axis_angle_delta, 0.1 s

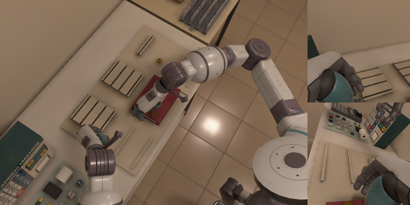R 696 24 72, 0 0 -100, 37 93 0, 38, tips 15 28 153, 34 86 155, 9 86 154. L 739 260 207, -2 -46 -89, -99 -14 9, 17, tips 21 -39 153, 30 -76 155, 6 -76 155. Base. Camera 412 494 1386, 20 -37 -91, -76 -64 9

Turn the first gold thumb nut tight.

right position: -0.7 -0.7 0.0; gripper: 4.3; thumb: 0.6 -0.6 0.2; index: 0.0 0.0 0.0; middle: 0.0 -0.1 0.0
left position: -0.1 0.0 0.1; rotation: 0.94 0.35 -0.01 0.1; gripper: 1.6; thumb: 0.0 0.0 0.0; middle: 0.0 0.0 0.0
base: 0.0 0.0 0.0
